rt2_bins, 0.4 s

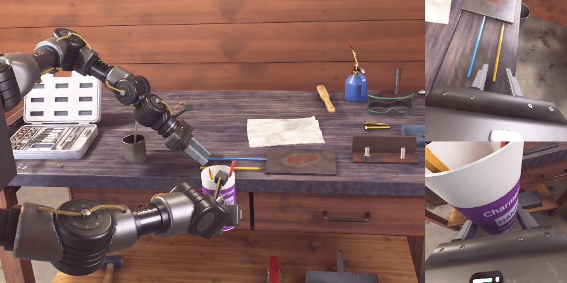R 586 250 865, -2 86 -50, 100 2 0, 76. L 493 571 856, 71 0 -70, 0 -100 0, 36. Camera 796 -956 1609, -16 90 -41, 99 15 -6

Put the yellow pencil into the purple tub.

0 128 128 128 128 128 128 93 129 127 127 128 128 128 205
